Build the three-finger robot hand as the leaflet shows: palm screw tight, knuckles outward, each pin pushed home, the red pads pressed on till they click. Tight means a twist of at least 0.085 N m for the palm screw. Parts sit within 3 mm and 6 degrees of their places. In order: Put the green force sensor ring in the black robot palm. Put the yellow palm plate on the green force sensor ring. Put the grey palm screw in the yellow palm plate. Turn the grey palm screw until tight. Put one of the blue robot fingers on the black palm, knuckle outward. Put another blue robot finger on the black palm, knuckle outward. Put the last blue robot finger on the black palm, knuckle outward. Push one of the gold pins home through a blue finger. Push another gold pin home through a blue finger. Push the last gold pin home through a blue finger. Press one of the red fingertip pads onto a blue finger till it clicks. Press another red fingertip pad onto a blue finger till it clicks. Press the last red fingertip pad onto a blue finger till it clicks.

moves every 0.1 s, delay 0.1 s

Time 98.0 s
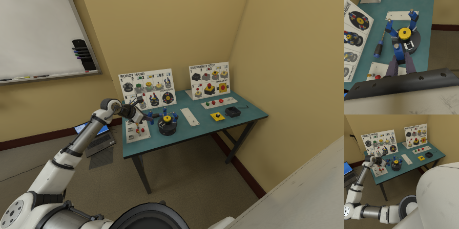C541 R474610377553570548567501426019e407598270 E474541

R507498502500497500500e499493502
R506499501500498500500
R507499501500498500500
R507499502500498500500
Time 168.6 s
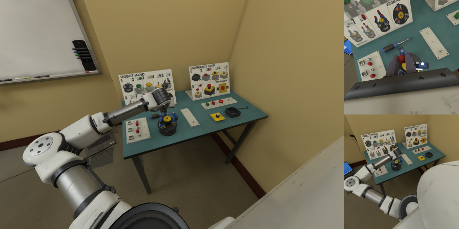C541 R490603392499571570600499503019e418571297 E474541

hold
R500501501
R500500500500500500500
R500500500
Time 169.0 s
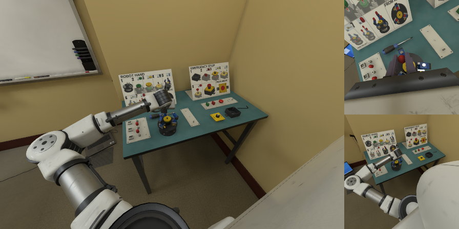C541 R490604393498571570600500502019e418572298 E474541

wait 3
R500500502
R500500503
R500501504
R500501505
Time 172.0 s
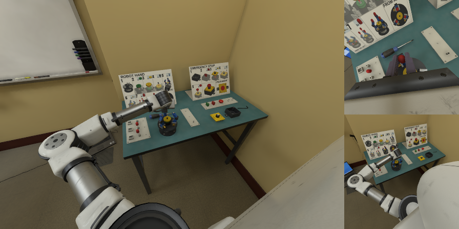C541 R490609400498571571600500502019e420575301 E474541

hold
R500498500
hold
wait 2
R500500500
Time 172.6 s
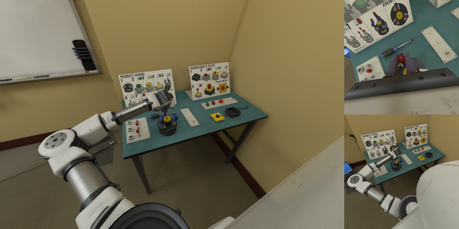C541 R490608400498571570600500502019e420574301 E474541

R500500500501500500515
R500501500501500500511
hold
hold
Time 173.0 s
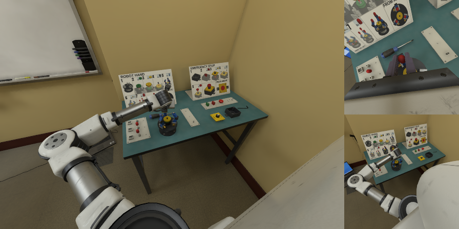C541 R490609400498571571600500502019e420575301 E474541

R500500500
hold
R500499499
R500496499
R500491498
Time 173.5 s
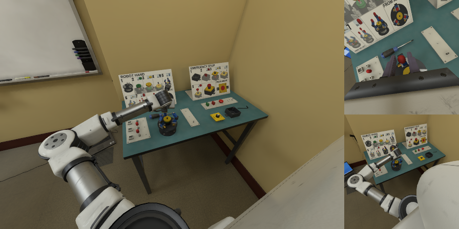C541 R490608400498571571600500502030e420574301 E474541

R499483495
R496479492500499500500
R488484488500498500500
R479495484500496500500e488495481
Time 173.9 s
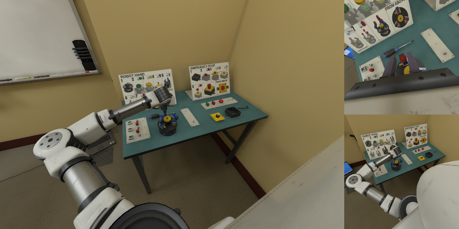C541 R489601397498571571600500503030e419571298 E474541

R468509483500493500500e484501475
R461520482500492500507
R457527482500491499500
R456530482500491499500
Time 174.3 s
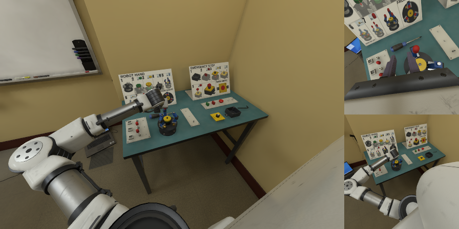C541 R475606390491570570599500513030e411574286 E474541

R455530483500490500500
R456529482499490500500
R458529483499491500500
R460529485500492500500
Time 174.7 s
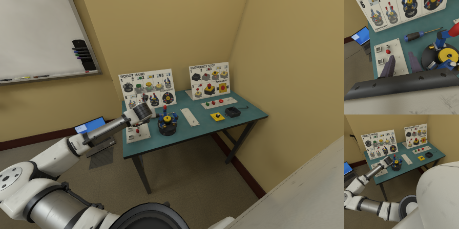C541 R454620382481571568596499528037e406581273 E474541

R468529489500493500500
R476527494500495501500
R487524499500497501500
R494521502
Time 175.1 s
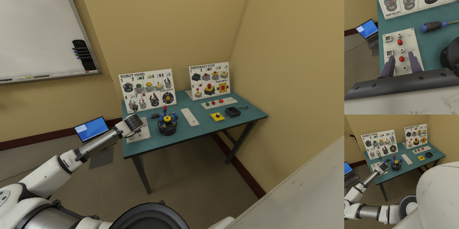C541 R443630379476571566594500534037e405588266 E474541

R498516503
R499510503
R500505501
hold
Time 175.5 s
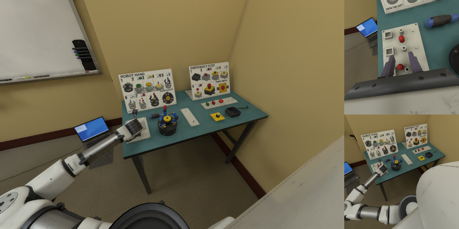C541 R442636380475571566594500535037e405591266 E474541

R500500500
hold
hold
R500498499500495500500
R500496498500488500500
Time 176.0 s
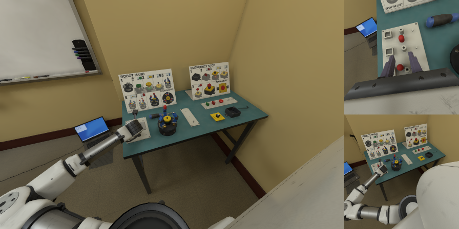C541 R442636380474571566593500537037e405591267 E474541

R501493496499479500500
R501491494499471500500
R501489492499465500500
R502488490499461501500e521497550
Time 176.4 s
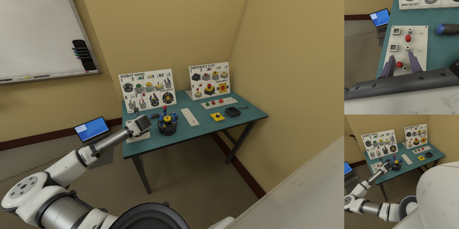C541 R443632377449572547567499574037e410592280 E474541

R503489489499460501500e523485550
R503491490499463501500e522473544
R501497492500470501500e518475532
R499505494500479501500e513483521
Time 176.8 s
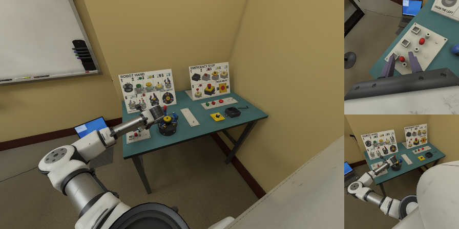C541 R444630373433571521529500596037e418585298 E474541

R497513497500488500500e507487511
R496516500499495500500e503488507
R497513501e502490503
R498510500e500494501
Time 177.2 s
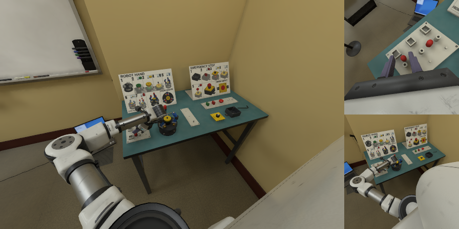C541 R443634373431571513518500598037e420579301 E474541

R499505500e500496500
R499502500e500498500
Re500500500
hold
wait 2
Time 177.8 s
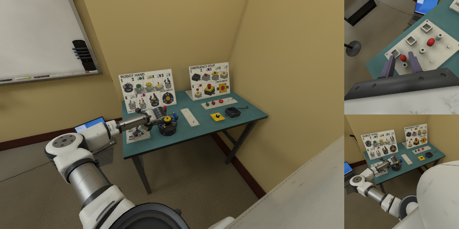C541 R442636373431571513519500598037e420579301 E474541

R499502500500497499490
R498504500500493498500
R496507501500489496500
R495509501500486495500
R495512500500487495500
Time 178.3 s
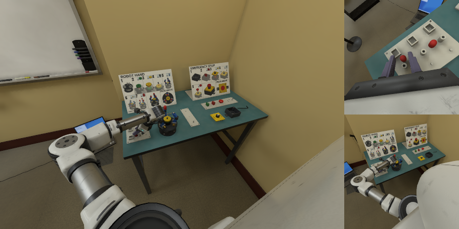C541 R441638373433574505507500600027e421582303 E474541

R497512500500490496500
R498511500500494498500
R499509500
R500507500
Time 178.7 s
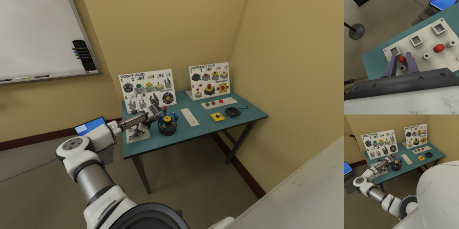C541 R440643373437577496494500600027e422586303 E474541

R500504500
R500502500
hold
R500500500500500500473
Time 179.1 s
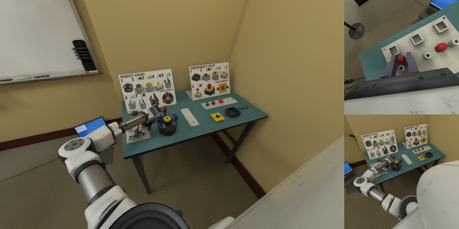C541 R440645373437577496494500600027e423587303 E474541

hold
hold
hold
hold
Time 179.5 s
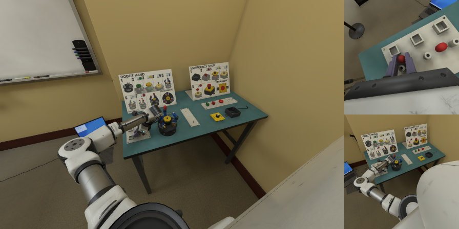C541 R440645373437577496494500600019e423587303 E474541

hold
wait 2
R500496500e500493501
R500491500e499487500
R504481501500504500500e499472501
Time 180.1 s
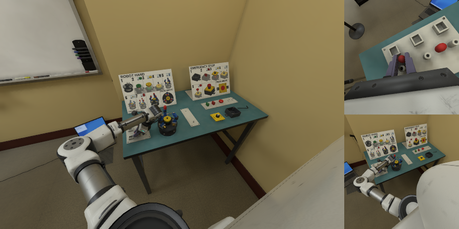C541 R440643373437577497494500600018e423584304 E474541

R509473502500509500500e499457499
R517464503500517500500e502441497
R524457504500524499500e503441493
R530453504500529499500e501452488
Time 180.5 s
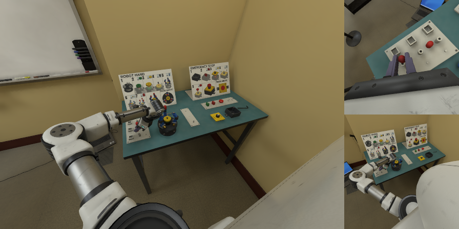C541 R446629374437577511517499598018e423563303 E474541

R533452505500532499500e498464484
R535452506500533500500e497470482
R537452505500534500500e497474481
R540457505500535500500e493491485
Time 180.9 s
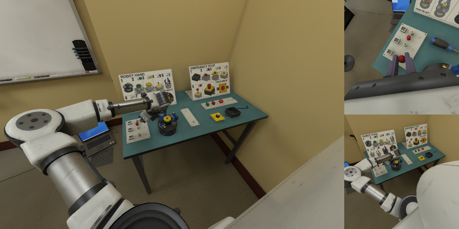C541 R461608376449577539561500580018e422549295 E474541

R544465505500536499500e491506490
R550479505500537499500e492512496
R556491504500538499500e496510500
R558501503500538500500
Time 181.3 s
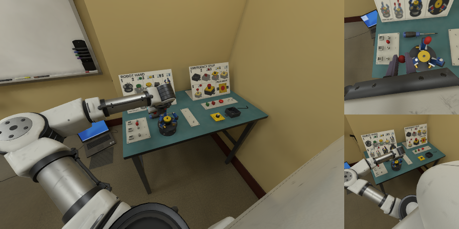C541 R482599378476577559593500537018e420552293 E474541

R556507503500536499500
R545511505500529499500
R532512506500520499500
R517511506500511499500
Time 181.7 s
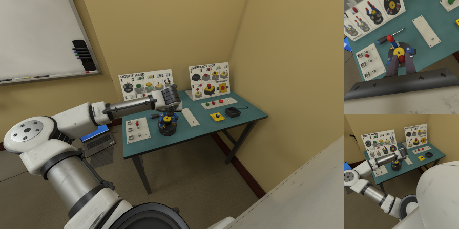C541 R501602379502577563600500496018e420558297 E474541

R507508505
R501504503
hold
hold
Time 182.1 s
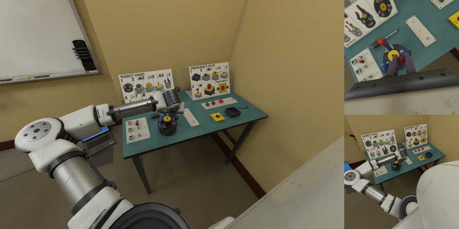C541 R503604381505577563600499493018e421560298 E474541

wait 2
R500500501
R500500502
R500501503
R501501504
R501501505501500500500
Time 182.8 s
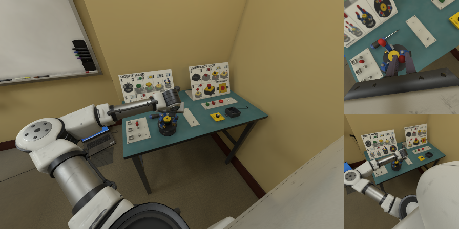C541 R503604382505577563600499493018e421560299 E474541

R501501506
R500501506
R500501505
R501501505
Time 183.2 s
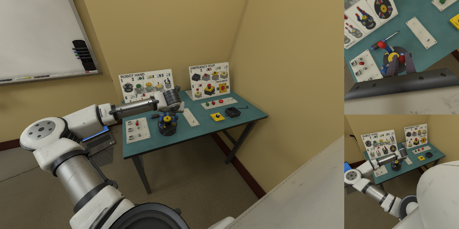C541 R503604384505577564600499493018e422561300 E474541

R501501505
R501500506500500501500
R500500506
R500501505
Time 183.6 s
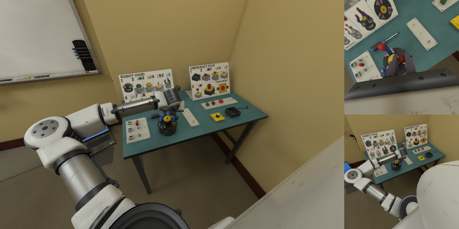C541 R503605386504577564600500493018e423561302 E474541

R501503503
R501504502501500500500
R500505501e500500500
R500506500e499499499
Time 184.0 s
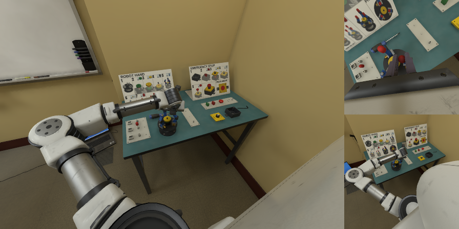C541 R503606388504576564600500493018e423561302 E474541

R500506500
R500506500
R500506500
R500506500
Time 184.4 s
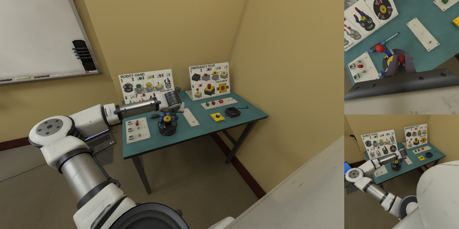C541 R503608388504576565600500493018e423562302 E474541

R500506500
R500507500
R500501501500500500500
R500501501499500500500
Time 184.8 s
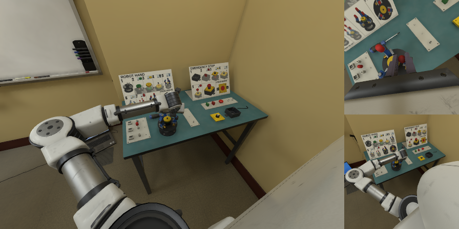C541 R503608388504576565600501493018e423562303 E474541

hold
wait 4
R500500500
R500499500
hold
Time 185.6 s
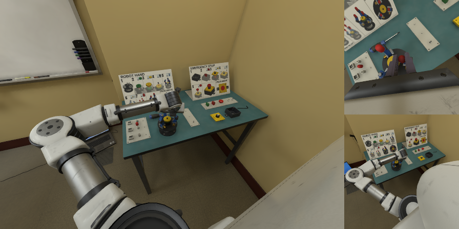C541 R503608388504576565600501493018e423562302 E474541

hold
hold
hold
R500501500
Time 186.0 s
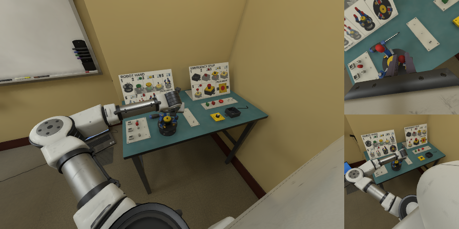C541 R503608388504576564600501493018e423562302 E474541

R500502500500500500514
R500502500500500500512
hold
hold
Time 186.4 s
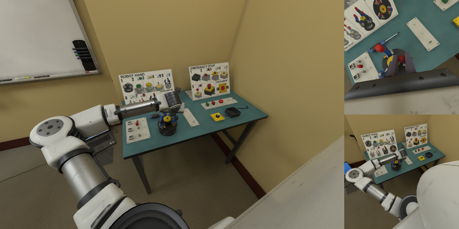C541 R503609388504576564600501493030e423562302 E474541

hold
hold
R500499500
R500495500
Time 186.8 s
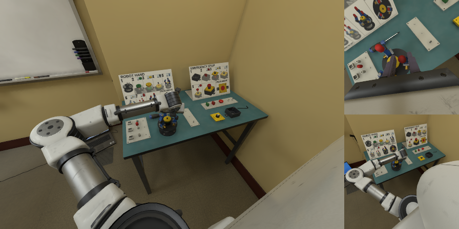C541 R503609388504576564600500493030e423562302 E474541

R499489499
R496480496
R491474495500499500500
R480473496501496500500
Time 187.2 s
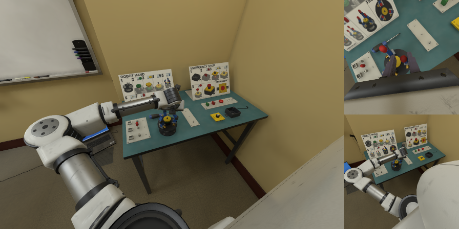C541 R502601386504576565600501493030e422559300 E474541

R467477500501493500506
R454484504502490500500e486493476
R445490508503488500500e485497474
R442499510503487500500e485503476
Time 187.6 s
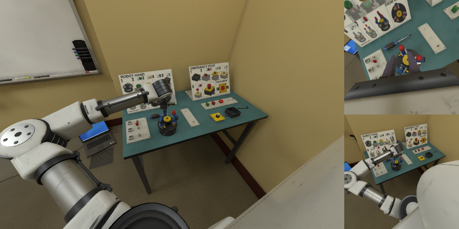C541 R484594388495574567600500506037e417556291 E474541

R445509510503488500500e487509480
R450522509502490500500
R454532507502492500500
R457539507502493501500
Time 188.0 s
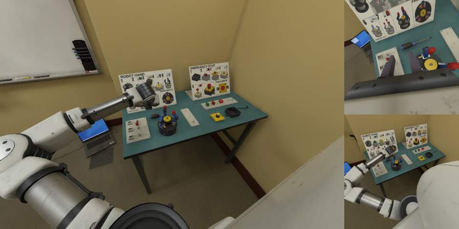C541 R462601391486572568598500521036e411562283 E474541

R459544506501493501500
R461545506501493500500
R462544507502494500500
R468541507502495501500
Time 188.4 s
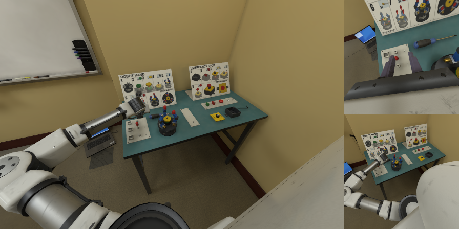C541 R445620394479571567595500530036e408574279 E474541

R476537506501496501500
R486531506
R493526505e501512502
R497518504
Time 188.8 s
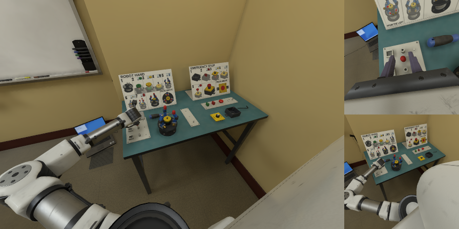C541 R438635397476570567594500534036e408582279 E474541

R498511503
hold
hold
hold
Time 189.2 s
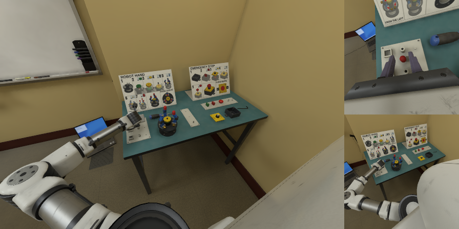C541 R438637398476570567594500534036e408584280 E474541

R500500500
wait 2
R500503501500500500495
R499507502
R498513504
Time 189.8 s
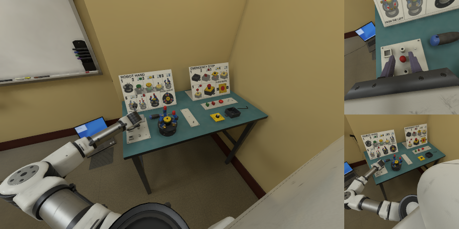C541 R438639398476570567594500534031e409584280 E474541

R498516504500499500500
R499516503
R500513502
R499509501
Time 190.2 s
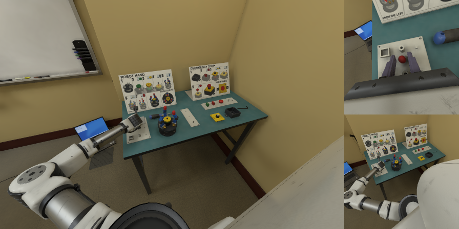C541 R437645400475570567594500534031e409588281 E474541

R499505500
R500502500
hold
R500500500500500500469
R500500500
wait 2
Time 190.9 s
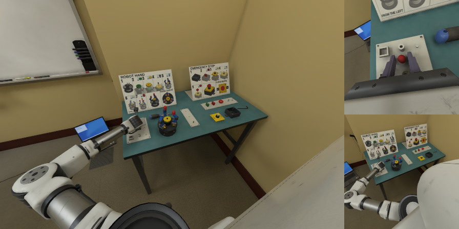C541 R437646400475570567594500535031e410589281 E474541

hold
hold
hold
hold
R500496500
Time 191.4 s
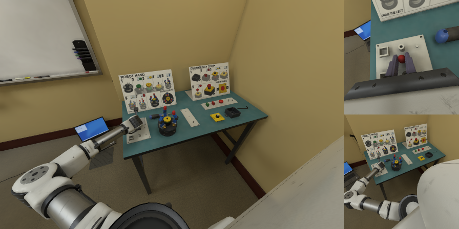C541 R437646400475570567594500535018e410589281 E474541

R501491499
R506483497500501500500
R513477493500503500500
R523471487500504500500
